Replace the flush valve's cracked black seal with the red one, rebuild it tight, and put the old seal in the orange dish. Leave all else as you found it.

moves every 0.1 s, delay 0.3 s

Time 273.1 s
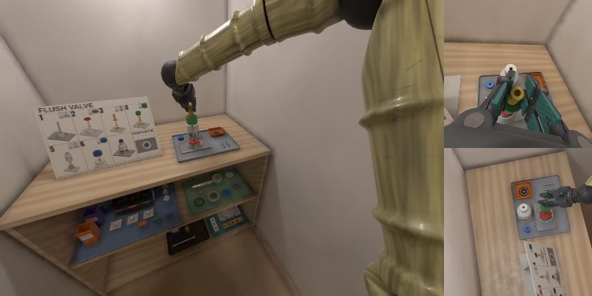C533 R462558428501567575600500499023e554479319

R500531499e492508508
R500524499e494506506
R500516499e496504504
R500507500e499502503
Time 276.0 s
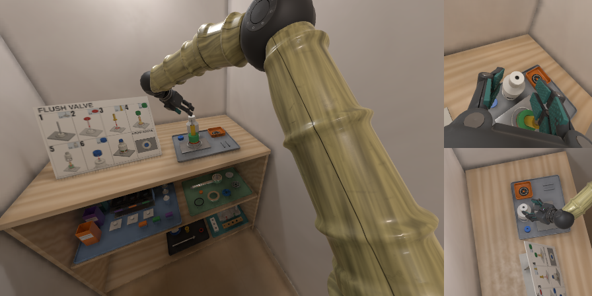C533 R452566443532568567590500457063e522496330

hold
R503506506
R506513513
R508519518
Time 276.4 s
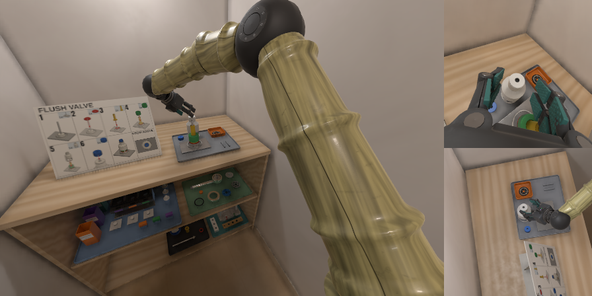C533 R452567445533567566590500456063e521497331

R509519519e499512510
R508516516
R506512511
R503506506
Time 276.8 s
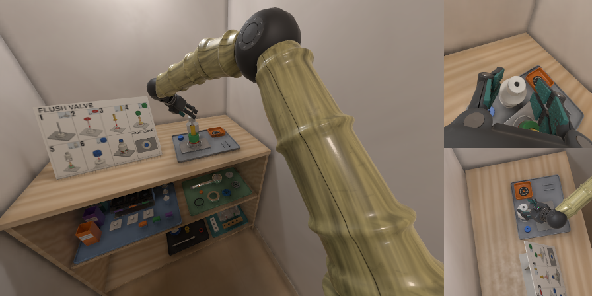C533 R454572449533567566590500456063e522500334

hold
hold
hold
R500500500500500500471
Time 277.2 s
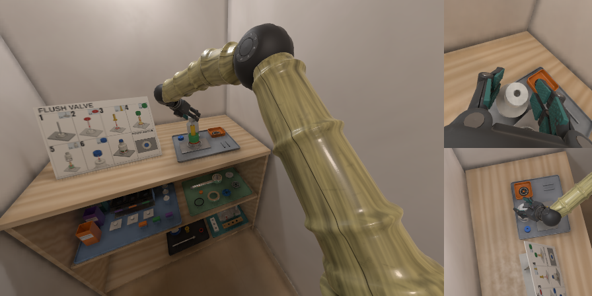C533 R457578455533567566590500456063e521504337

hold
hold
hold
R500498500
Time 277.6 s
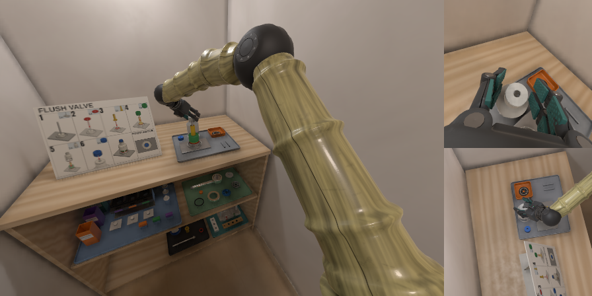C533 R457578455533567567590500456039e521504337

R500489500500499500491
R500477500
R500464499501497500500
R499456499501495500500
R500452500500494500500
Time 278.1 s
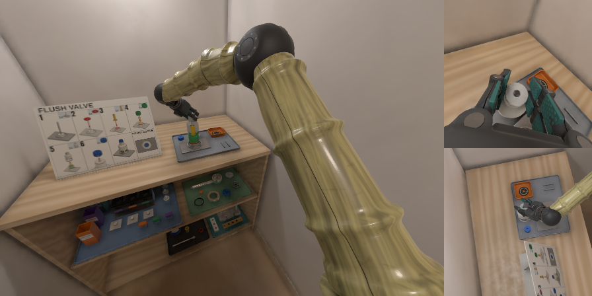C533 R457576455532567567590500456039e522503336

R500451500500493500500
R500451499500493500500
R500452495500493500500
R501455487500492500500
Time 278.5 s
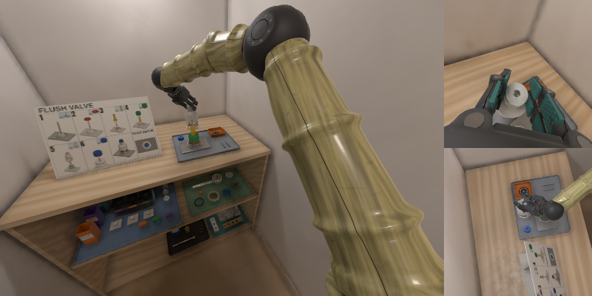C533 R457556455527567569593500463039e528496332

R501461477500491500500
R502471466500491500500e525471475
R502484457500492500500
R502496453500493500500
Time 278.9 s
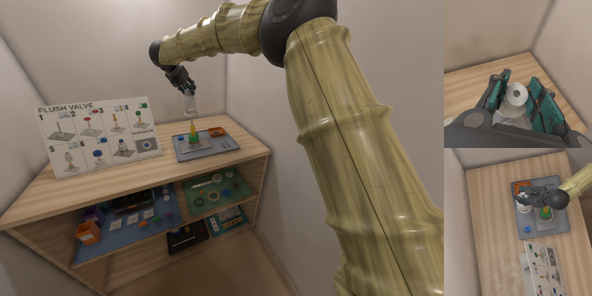C533 R457539452521567571596500473039e533491329

R503503452499493500500
R503506452499494500500
R502506452499494500500
R502506454499494500500
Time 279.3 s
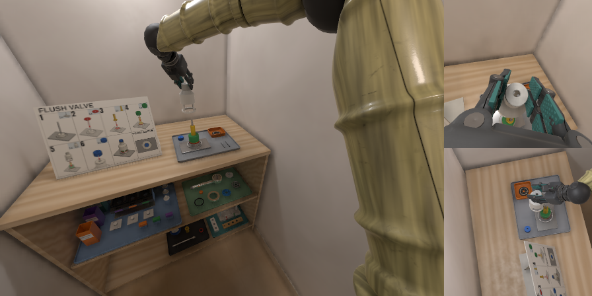C533 R458531433511566575599500486039e548476315

R502506457498495500500
R502505466498496500500
R501503477499497500500
R500503489
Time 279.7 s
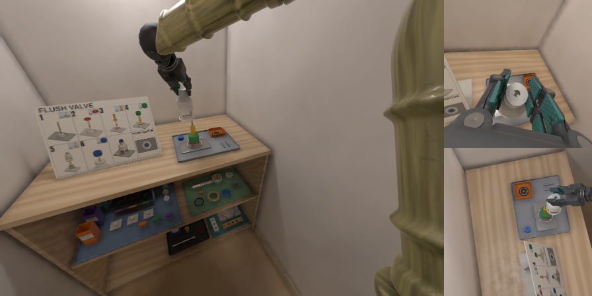C533 R459533413504566575600500495039e557469305

R500501497
hold
hold
R501500511
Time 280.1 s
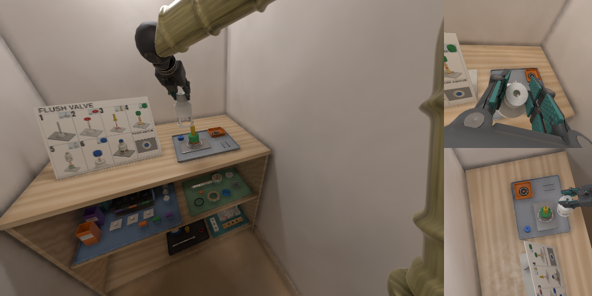C533 R460534404501567575600500499039e560467302

R502500523
R504502534
R505502539
R505504540
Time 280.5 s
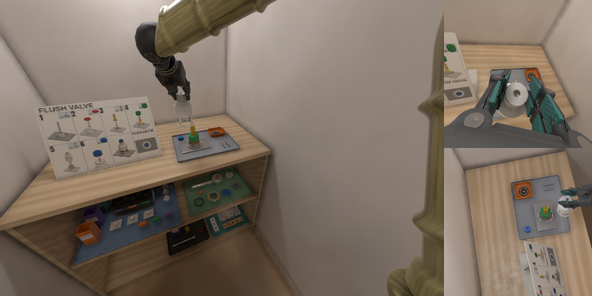C533 R460534406501567575600500499039e560468303

R504510536
R502521522e494509513
R501531508e494505507
R500537500e495505506
